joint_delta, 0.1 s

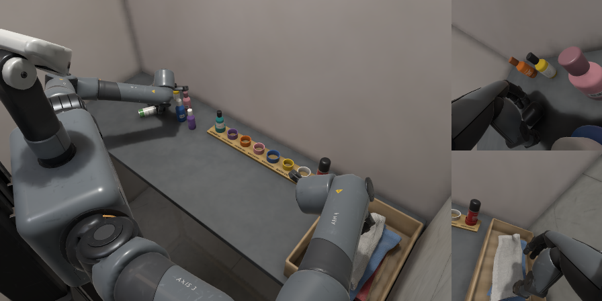R joints 91 88 -95 109 -108 52 -124, 567 -259 207, -1 -2 -100, 99 -11 -1, 58, tips 17 9 124, 27 84 125, 6 84 125, -16 84 121. L joints -10 74 -15 98 34 -88 97, 376 627 30, -27 3 -96, -9 -100 0, 56, tips 17 -10 124, 27 -83 124, 6 -83 125, -16 -83 121. Torso joints 667. Base. Camera 150 -534 933, 29 63 -72, 89 -46 -4

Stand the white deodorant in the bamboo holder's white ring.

R500500500500500500500501t500501500i500500500m500500500r500500500 L501498497497498502501500t500500500i500501500m500501500r500501500 B500500500
